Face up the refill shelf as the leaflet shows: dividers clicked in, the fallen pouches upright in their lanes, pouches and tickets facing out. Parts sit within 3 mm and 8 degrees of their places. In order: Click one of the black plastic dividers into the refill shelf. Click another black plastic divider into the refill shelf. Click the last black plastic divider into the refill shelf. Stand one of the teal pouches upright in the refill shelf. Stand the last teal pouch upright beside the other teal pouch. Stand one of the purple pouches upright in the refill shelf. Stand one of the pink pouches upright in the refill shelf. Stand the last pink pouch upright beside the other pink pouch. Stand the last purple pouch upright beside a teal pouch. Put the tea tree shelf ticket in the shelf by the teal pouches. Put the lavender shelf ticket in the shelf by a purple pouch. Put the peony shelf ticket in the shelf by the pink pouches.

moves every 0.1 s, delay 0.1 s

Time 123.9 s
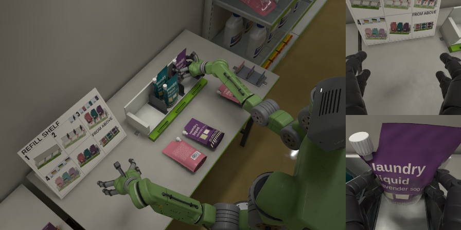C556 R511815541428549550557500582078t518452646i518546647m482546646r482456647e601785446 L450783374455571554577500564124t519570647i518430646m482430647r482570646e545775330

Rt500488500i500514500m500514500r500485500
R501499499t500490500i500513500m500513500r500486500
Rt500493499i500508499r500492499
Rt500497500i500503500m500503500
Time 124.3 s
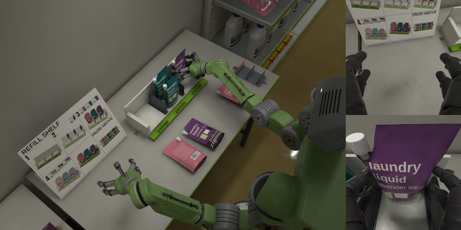C556 R512815541428549550557500582102t518441647i518558647m482558647r482442647e601785446 L450783374455571554577500564124t519570647i518430646m482430647r482570646e545775330

Rt501500500
Rt500501500m500503499
R502499499t500501500i500499499
R508494495
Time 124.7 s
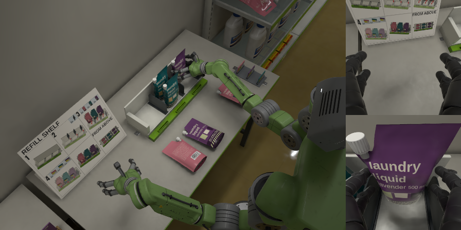C556 R512815541428549550557500582107t519438647i518562647m482559647r482439646e601785446 L450783374455571554577500564124t519570647i518430646m482430647r482570646e545775330

R515489490m500504499
R519485487
R520484486m500501500
R521480486m500499500
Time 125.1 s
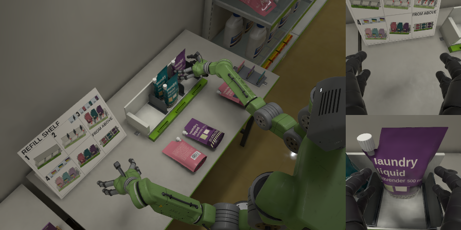C556 R517811537428549550557500582106t518439647i518560646m482562646r482439646e604787442 L450783374455571554577500564124t519570647i518430646m482430647r482570646e545775330

R521478485
R518479487
R514484491
R507491495
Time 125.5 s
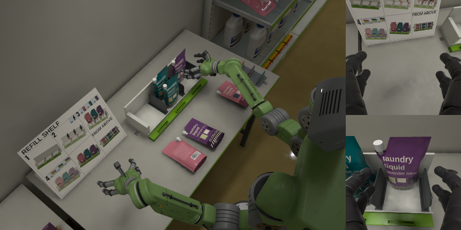C556 R525803532428549550557500582106t518439647i518561646m482562646r482439646e610788436 L450783374455571554577500564124t519570647i518430646m482430647r482570646e545775330

hold
R500499499
hold
R503500499499500499500t500498500i500503500m500502500r500498500
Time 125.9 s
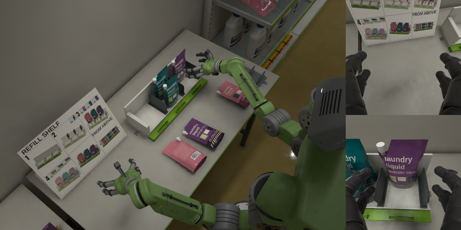C556 R527801531428549550557500582106t518439647i518561646m482561646r482439646e611787435 L450783374455571554577500564124t519570647i518430646m482430647r482570646e545775330

R514504497496500495500t500492500i500508500m500508500r500492500
R526508495493501490500t500492500i500509500r500492500
R540512493489501485500t500494500r500494500
R549516491485501480500
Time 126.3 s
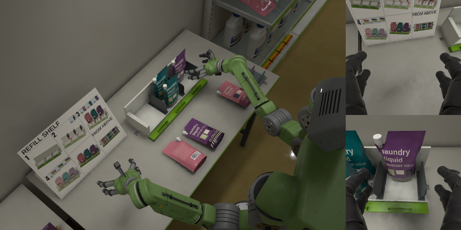C556 R530803530431554548557500582116t518434647i518566646m482566646r482434646e612786435 L450783374455571554577500564124t519570647i518430646m482430647r482570646e545775330

R555518490483502477500
R557519490483502476500
R558521490483501476500
R557520491482501476500e500485517
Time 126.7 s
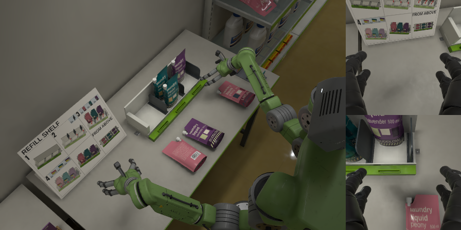C556 R554812525454582533559501580124t518430647i518570646m482570646r482430646e614780437 L450783374455571554577500564124t519570647i518430646m482430647r482570646e545775330

R553518491483502477500
R547517492485502479500
R537513494489501484500
R525508495492500489500
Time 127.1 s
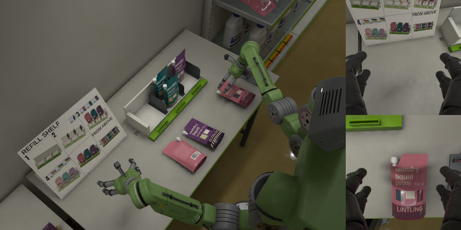C556 R574819521480597515561501579124t518430647i518570646m482570646r482430646e615774442 L450783374455571554577500564124t519570647i518430646m482430647r482570646e545775330

R513504497496500494500
R505501498
hold
hold
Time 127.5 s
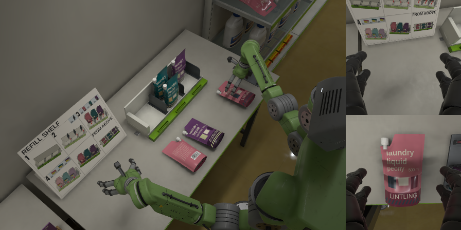C556 R584823520492600505561500579124t518430647i518570646m482570646r482430646e615773445 L450783374455571554577500564124t519570647i518430646m482430647r482570646e545775330

R500508500496501494500
R499518500491501489500
R498525501488501485500
R498528501488501484500e477494531 Le500500500
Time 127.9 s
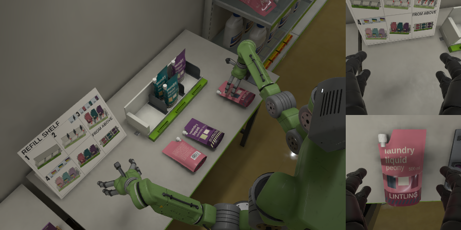C556 R584827519501600499562500578124t518430647i518570646m482570646r482430646e612771449 L450782374455571554577500564124t519570647i518430646m482430647r482570646e545775330

R498527500489501484500e476498531 Le500500499
R499524500489500485500t500504500i500496500m500496500r500503500e477499530 Le500500500
R499520499491500488500t500510500i500490500m500490500r500509500e480499526 Le500500500
R500515499494500491500t500513500i500487500m500487500r500512500e485499520 Le499500499
